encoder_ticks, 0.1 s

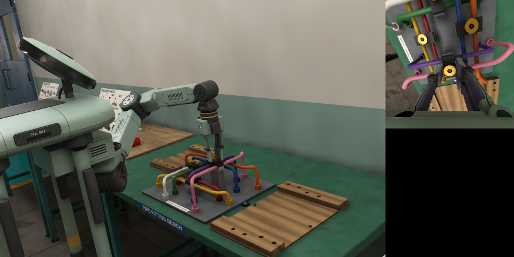R joints -42 116 69 113 58 97 -155, 587 -153 154, 0 0 -100, 98 -22 0, 25. Torso joints 603. Base. Camera -290 -1213 652, 58 77 -27, 77 -62 -13
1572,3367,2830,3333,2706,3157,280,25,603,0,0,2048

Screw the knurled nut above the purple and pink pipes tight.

1593,3316,2804,3335,2738,3201,490,0,605,0,0,2048
